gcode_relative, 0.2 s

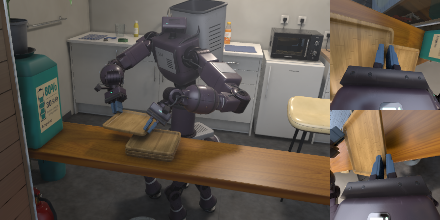R 653 324 998, 20 69 -69, 54 -67 -51, 10. L 628 566 1001, 71 6 -70, 54 -68 50, 10. Camera 1222 1597 1574, -51 -77 -38, -84 53 4

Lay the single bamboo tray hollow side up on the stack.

T1 G91 G1 X-21.3 Y27.3 Z-0.1 A0.4 B-0.1 C3.1 S0.0
T2 G91 G1 X-34.3 Y25.3 Z0.6 A0.0 B-0.1 C3.4 S0.2
